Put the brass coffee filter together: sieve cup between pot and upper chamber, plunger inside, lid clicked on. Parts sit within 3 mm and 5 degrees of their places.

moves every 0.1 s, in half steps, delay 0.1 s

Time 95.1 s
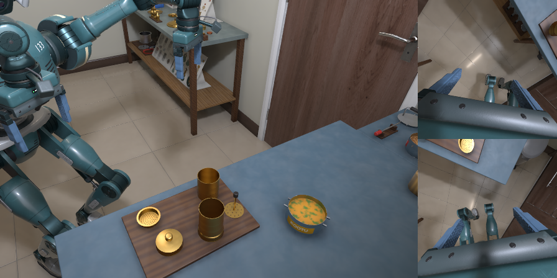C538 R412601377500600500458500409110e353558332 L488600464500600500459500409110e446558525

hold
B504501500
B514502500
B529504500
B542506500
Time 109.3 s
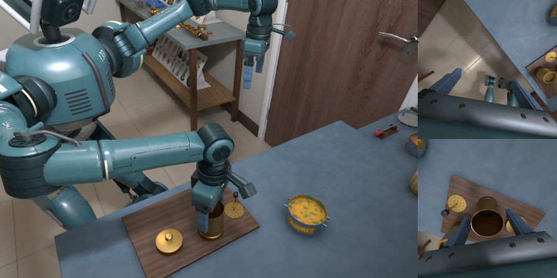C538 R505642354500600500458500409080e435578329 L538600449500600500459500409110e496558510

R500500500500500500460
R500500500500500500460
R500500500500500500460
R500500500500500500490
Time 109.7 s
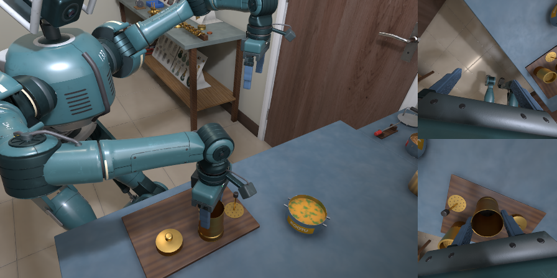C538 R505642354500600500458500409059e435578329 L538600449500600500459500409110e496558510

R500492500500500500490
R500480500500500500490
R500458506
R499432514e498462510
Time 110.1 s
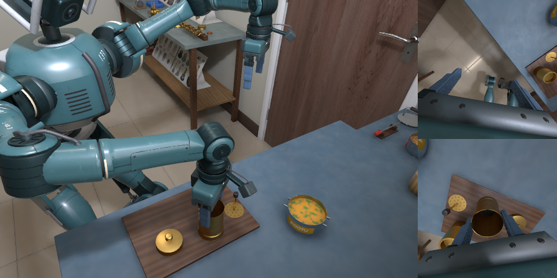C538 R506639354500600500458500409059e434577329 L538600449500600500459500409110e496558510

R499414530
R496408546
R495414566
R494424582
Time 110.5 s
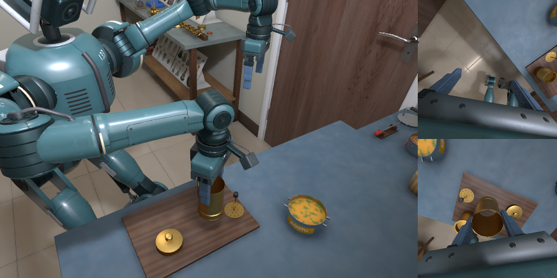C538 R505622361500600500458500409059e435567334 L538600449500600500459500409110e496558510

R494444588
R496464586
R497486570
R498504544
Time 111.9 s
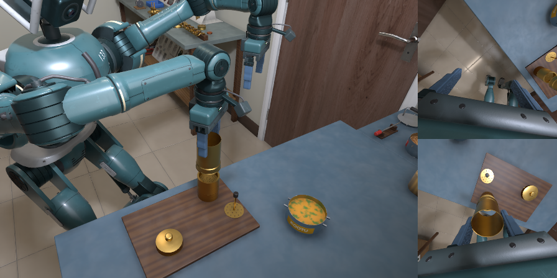C538 R504616383500600500458500409059e440564342 L538600449500600500459500409110e496558510

R502542498
R500532500
R500522500
R500518500
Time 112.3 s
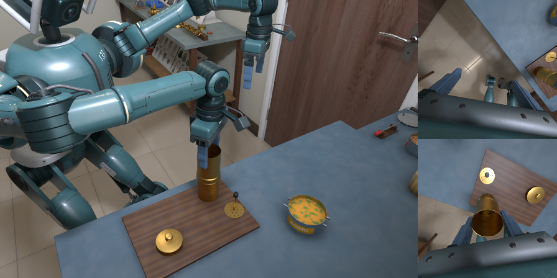C538 R504625383500600500458500409059e441567341 L538600449500600500459500409110e496558510

R500510500
R500504500
hold
hold
R500500500500500500514
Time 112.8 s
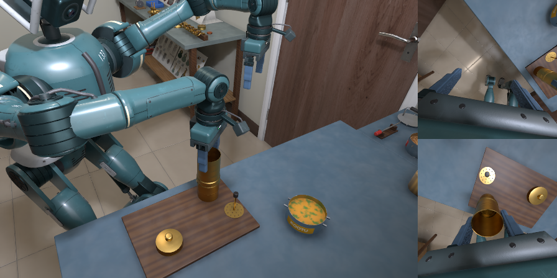C538 R504626383500600500458500409059e441568341 L538600449500600500459500409110e496558510

hold
hold
hold
hold
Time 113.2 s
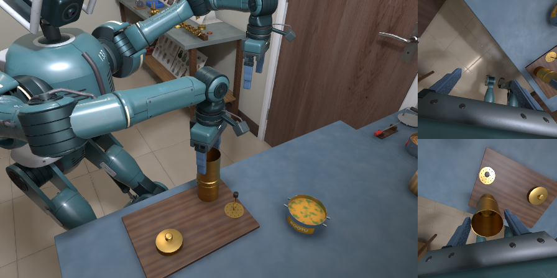C538 R504626383500600500458500409073e441568341 L538600449500600500459500409110e496558510

hold
R500488500
R500474500
R500458500
R502450498
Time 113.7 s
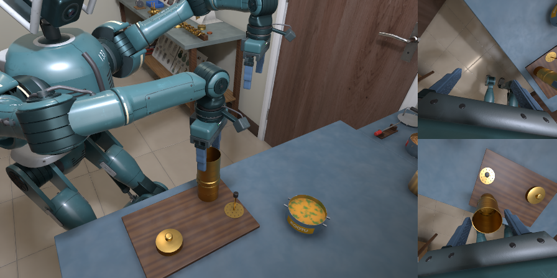C538 R504622383500600500458500409073e441566341 L538600449500600500459500409110e496558510

R519450485
R537462472
R554486458
R560514455500500500460
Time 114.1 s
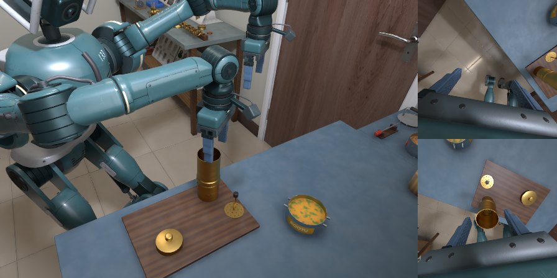C538 R511614378500600500458500409073e443565345 L538600449500600500459500409110e496558510

R554548456
R546574464
R531588475
R517584487
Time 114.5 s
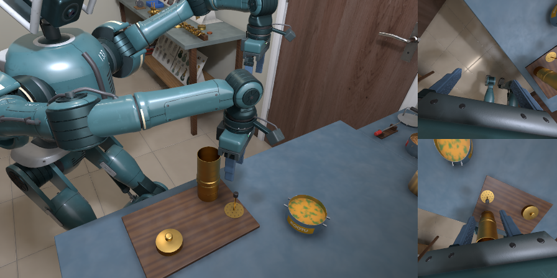C538 R520627370500600500458500409045e448574349 L538600449500600500459500409110e496558510

R506562494e504522496
R502538498
R502516500
R500506500
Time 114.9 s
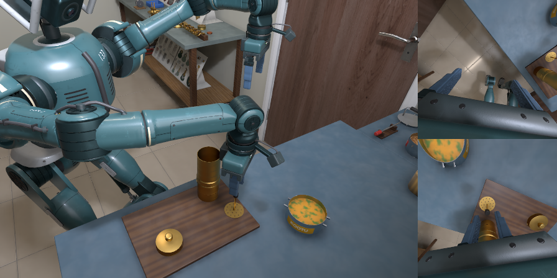C538 R521636370500600500458500409033e449578348 L538600449500600500459500409110e496558510

hold
hold
hold
R500506500
R500514500
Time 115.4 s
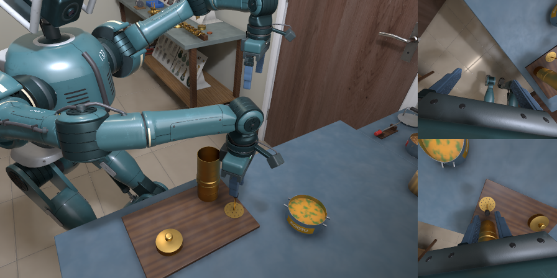C538 R521637370500600500458500409033e449578348 L538600449500600500459500409110e496558510

R500526500
R500532500
R500528500
R500518500
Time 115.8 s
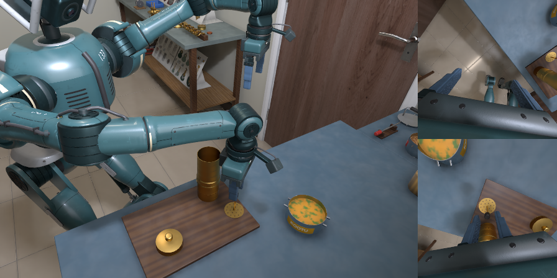C538 R521642370500600500458500409033e449580348 L538600449500600500459500409110e496558510

R500510500
hold
hold
hold
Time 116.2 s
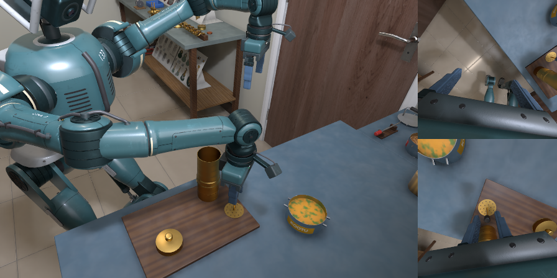C538 R521644370500600500458500409033e449581348 L538600449500600500459500409110e496558510

hold
R500490500
R500480500
R500464500
R500454500
R500458500
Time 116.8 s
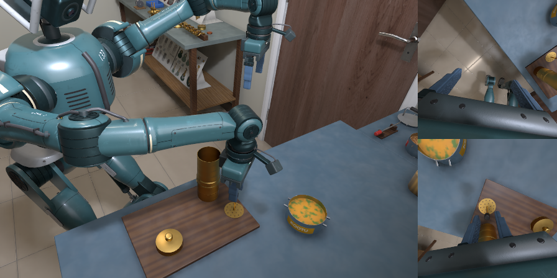C538 R521638370500600500458500409033e449578348 L538600449500600500459500409110e496558510

R500474500
R502488500
hold
hold
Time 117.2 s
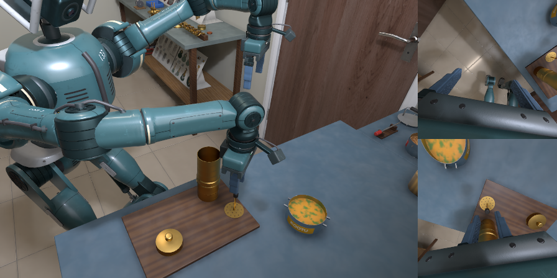C538 R521634370500600500458500409033e449576348 L538600449500600500459500409110e496558510

R498500500
hold
hold
hold
R500510500
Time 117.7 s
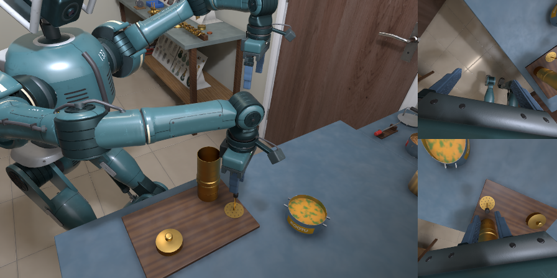C538 R521633370500600500458500409033e449576348 L538600449500600500459500409110e496558510

R500522500
R500536500
R502542500
R500538500
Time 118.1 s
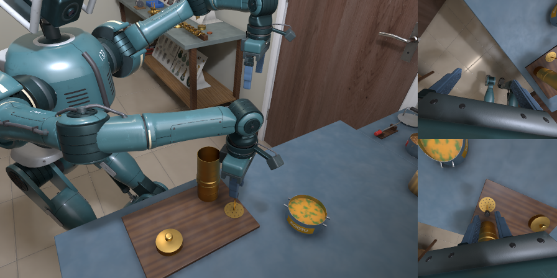C538 R521640370500600500458500409033e449580348 L538600449500600500459500409110e496558510

R500528500
R500514500
hold
hold
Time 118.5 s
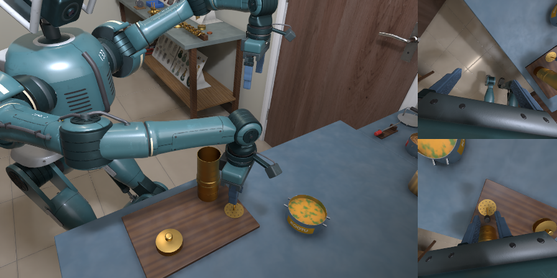C538 R521644370500600500458500409033e449581348 L538600449500600500459500409110e496558510

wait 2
R500490500
R500480500
R500464500
R500456500
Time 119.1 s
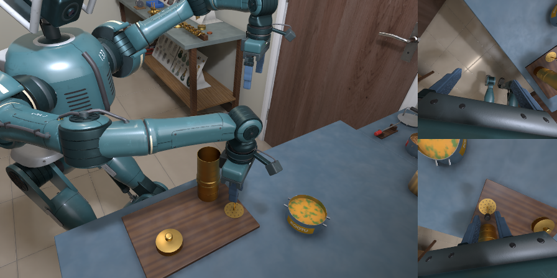C538 R521640370500600500458500409033e449580348 L538600449500600500459500409110e496558510

R500460500
R500472500
R500486500
hold
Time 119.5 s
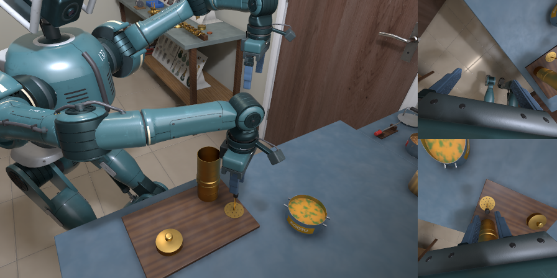C538 R521633370500600500458500409033e449577348 L538600449500600500459500409110e496558510

hold
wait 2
R500510500
R500522500
R502536500
